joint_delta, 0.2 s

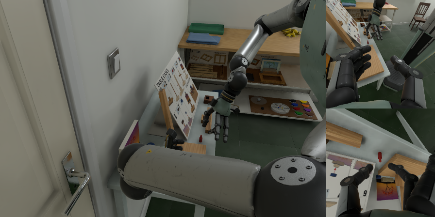R joints 30 67 -78 129 -24 -46 -8, 376 -189 75, 41 24 -88, -49 87 1, 35, tips 0 -27 145, 23 103 129, 0 25 147, -23 103 129. L joints 72 53 -97 87 -55 58 105, 437 152 225, -39 -84 -37, -91 41 2, 46, tips 0 33 145, 23 -31 147, 0 -31 147, -23 -31 147. Torso joints 857. Base. Camera 409 691 727, 16 -83 -54, -98 -19 0

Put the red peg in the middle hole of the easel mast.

R499498500497502500498501t500500500i500500500m500500500r500500500 L500500500500500500500501t500500500i500500500m500500500r500499500 B500500500
